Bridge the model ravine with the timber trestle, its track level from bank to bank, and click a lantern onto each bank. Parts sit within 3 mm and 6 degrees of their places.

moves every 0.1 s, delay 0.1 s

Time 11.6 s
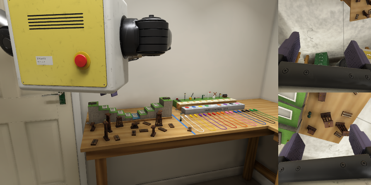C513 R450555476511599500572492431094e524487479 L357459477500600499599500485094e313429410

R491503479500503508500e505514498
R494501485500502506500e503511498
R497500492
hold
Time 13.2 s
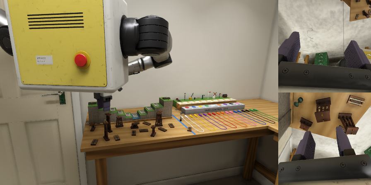C513 R447571467500600500569500428043e525502478 L357459477500600499599500485094e313429410

hold
R505505504
R509510508
R512517510
R510520509500501500500
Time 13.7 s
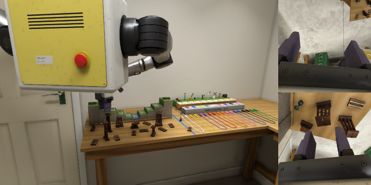C513 R449574470499600500569500428043e527503477 L357459477500600499599500485094e313429410

R506518505
R502513502
hold
R500502500
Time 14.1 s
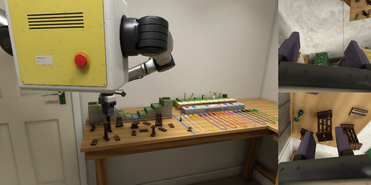C513 R451581472500600500568500427043e528507476 L357459477500600500599500485094e313429410

R500500500
R500500500500500500460
R500500499500500500460
R500500500500500500460
R500500500500500500460
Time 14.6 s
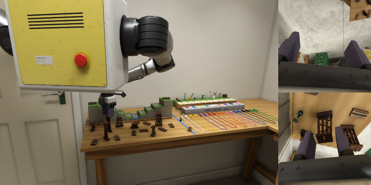C513 R451581471499600500568500427037e528507476 L357459477500600499599500485094e313429410

hold
hold
hold
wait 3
R500490500
